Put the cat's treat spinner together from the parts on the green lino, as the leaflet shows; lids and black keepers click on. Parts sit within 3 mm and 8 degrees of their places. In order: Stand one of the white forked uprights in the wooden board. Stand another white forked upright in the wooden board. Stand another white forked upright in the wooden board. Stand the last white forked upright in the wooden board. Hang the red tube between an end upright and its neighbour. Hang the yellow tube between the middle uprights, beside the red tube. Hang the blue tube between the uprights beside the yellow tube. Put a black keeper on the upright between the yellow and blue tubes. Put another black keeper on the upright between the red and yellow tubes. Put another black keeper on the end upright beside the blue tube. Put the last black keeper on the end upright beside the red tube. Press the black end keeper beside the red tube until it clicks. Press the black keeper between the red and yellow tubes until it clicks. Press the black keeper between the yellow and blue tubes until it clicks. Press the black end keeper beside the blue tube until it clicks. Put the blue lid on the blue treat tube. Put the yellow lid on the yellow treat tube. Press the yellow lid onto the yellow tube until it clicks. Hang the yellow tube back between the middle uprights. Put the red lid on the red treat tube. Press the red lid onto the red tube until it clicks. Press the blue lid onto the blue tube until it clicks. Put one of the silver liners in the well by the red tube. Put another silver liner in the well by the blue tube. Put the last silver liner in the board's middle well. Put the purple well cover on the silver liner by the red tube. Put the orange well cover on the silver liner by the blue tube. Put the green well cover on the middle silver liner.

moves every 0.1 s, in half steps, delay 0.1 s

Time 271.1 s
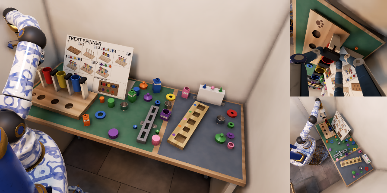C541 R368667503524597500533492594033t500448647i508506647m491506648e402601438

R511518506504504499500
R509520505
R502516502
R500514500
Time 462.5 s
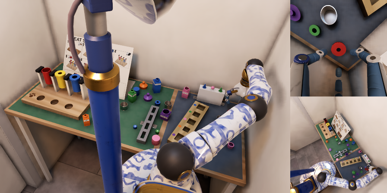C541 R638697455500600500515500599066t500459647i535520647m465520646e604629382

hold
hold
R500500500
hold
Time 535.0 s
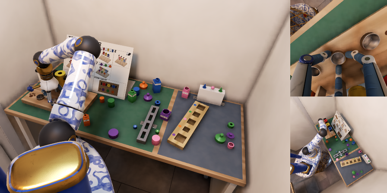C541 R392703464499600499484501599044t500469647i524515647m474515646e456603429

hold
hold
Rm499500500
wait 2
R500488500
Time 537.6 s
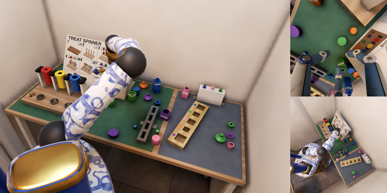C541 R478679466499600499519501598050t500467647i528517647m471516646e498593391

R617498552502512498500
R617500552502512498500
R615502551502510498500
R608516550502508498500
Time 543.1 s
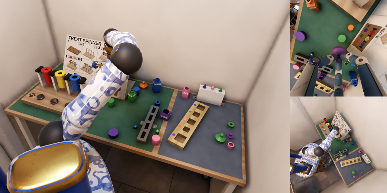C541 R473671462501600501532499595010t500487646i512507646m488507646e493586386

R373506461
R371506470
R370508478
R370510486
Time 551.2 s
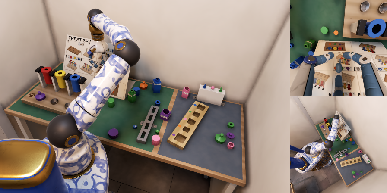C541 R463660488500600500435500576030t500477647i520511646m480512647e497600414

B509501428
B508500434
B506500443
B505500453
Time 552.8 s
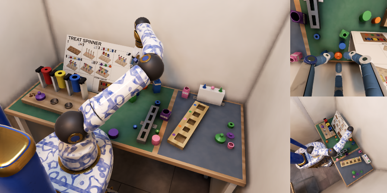C541 R508668489499600500426500567030t500477647i520511646m480512647e514608407

R525538538502430498500
R519536539502430498500
R512538545502430500500
R507538550502430500500
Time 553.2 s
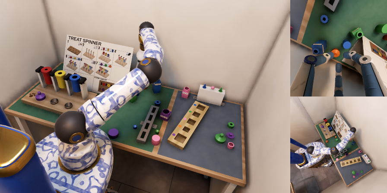C541 R513677496500600499403500523030t500477647i520511646m480512647e514617415

R502540555502430498500e466526551
R498542557502432498500
R495546554502446498500
R496548545502462498500
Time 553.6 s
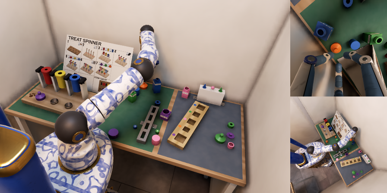C541 R513687509499600499404499471030t500477647i520511646m480512647e505626429

R499532527504480497500
R498514511
R500502500502500500500
R500500500
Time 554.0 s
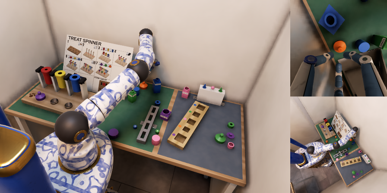C541 R513691512500600500407500463030t500477647i520511646m480512647e503629432

hold
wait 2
R501516496
R503534491
R504548489e513504492
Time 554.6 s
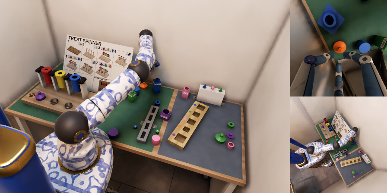C541 R513695511500600500407500463030t500477647i520511646m480512647e504630431

R503550493
R501540496
R500528500
R500514500
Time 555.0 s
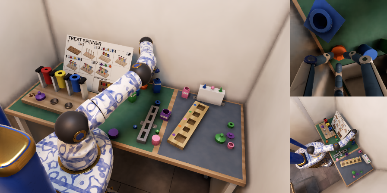C541 R514703510500600500407500463030t500477647i520511646m480512647e506632430

hold
hold
hold
Rt500505500i496498500m504497500
hold
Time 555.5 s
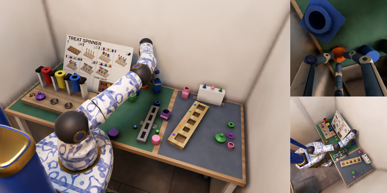C541 R514704510500600500407500463029t500478647i519511646m481511647e506633430

Rt500505500i496498500m504497500
Rt500505500i496498500m505497500
Rt500505500i496498500m505498500
Rt500505500i496498500m505498500
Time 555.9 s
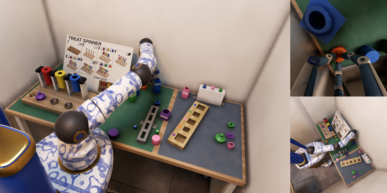C541 R514704510500600500407500463016t500485647i515508647m486508647e506633430

Rt500505500i496497500m505497500
Rt500501499i498499499m502499499
Rt500506497i492496496m508495495
Rt500510494i486492492m514492491
Rt500513493i484490490m517490489
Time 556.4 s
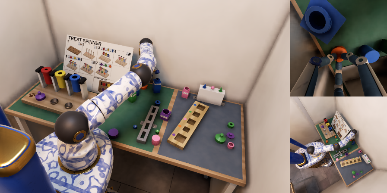C541 R514704510500600500407500463012t500487647i513508647m488507647e506633430

Ri484491490m516491490
hold
hold
R500482500
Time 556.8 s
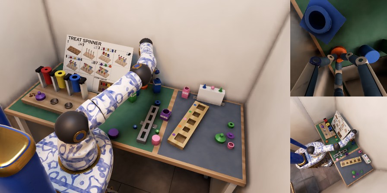C541 R514704510500600500407500463010t500488646i512507646m489506646e506633430

R500460498
R497432496500502500500
R497408496498508500500
R495388493498522500500
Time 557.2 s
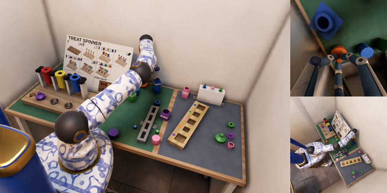C541 R513694510500600500407500464010t500488646i512507646m489506646e505626429

R492376489500538500500
R489372484500550500500
R486374480500556502500e474432490
R482378477498560502500
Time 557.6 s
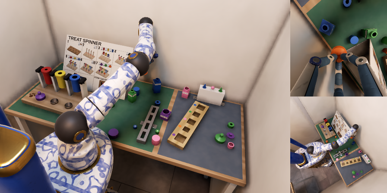C541 R512668508500600500400500492010t500488646i512507646m489506646e501613427

R478380469498566502500
R473388462498568502500
R467398453498568500500
R457424439498568500500
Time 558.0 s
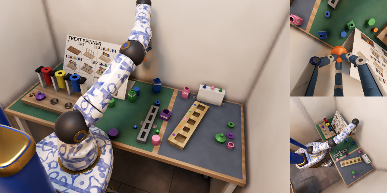C541 R508647502500600500405500533010t500488646i512507646m489506646e497603424

R446456424500568502500
R442500413500568502500
R440536411498568502500
R442566415496568503500
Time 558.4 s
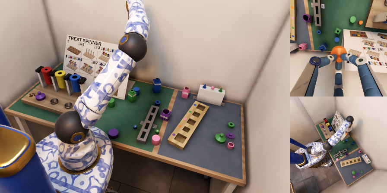C541 R496638486501600501437500577010t500488646i512507646m489506646e499586403

R443582419499566504500
R450594426499562504500
R458602436498556502500
R467610453498548502500
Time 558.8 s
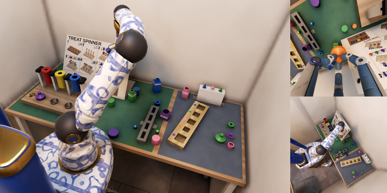C541 R485655470501600500478500597010t500488646i512507646m489506646e497579390

R478610467500540502500
R489592482500524502500
R497568492
R500536498
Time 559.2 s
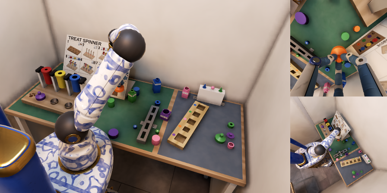C541 R480674464501600500501500600010t500488646i512507646m489506646e497579391

R500512498
hold
hold
Ri485490491m516492491
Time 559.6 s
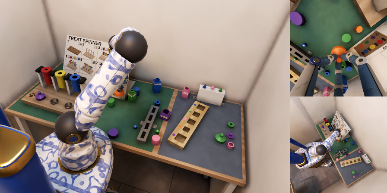C541 R480678464500600500501500600010t500488646i512507646m489506646e498580393

hold
B499499503
B498497511
B496494523
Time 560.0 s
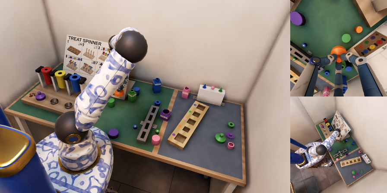C541 R480678464500600500500500600010t500488646i512507646m489506646e498580392

B494490536
B492487548
B490484558
B489481566
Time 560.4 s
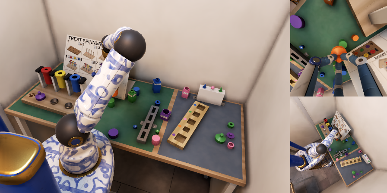C541 R471678463500600500489500599010t500488646i512507646m489506646e497580394

B488479573
B488478578
B487478580
B487478581
